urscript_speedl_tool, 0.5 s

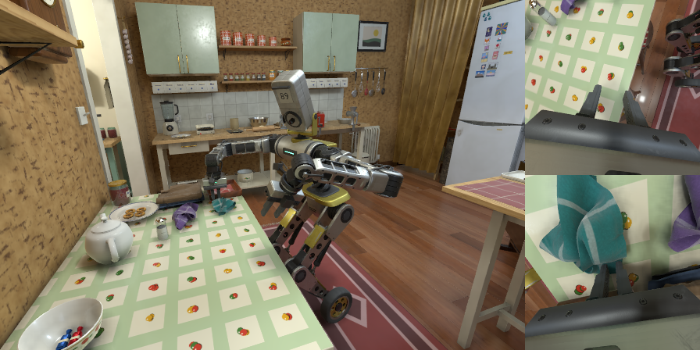R -246 498 1137, 0 100 0, -96 0 -29, 14. L 13 377 751, -46 84 30, 87 34 36, 40. Base. Camera 1268, -1 31 95, 100 4 0

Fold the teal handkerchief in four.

speedl(in_tool([-0.007, 0.020, 0.004, 0.00, 0.00, 0.00]), a=5) # right
rq_move(184) # right
speedl(in_tool([0.000, 0.000, 0.000, 0.00, 0.00, 0.00]), a=5) # left
rq_move(163) # left
set_base([0.000, 0.000, 0.000])
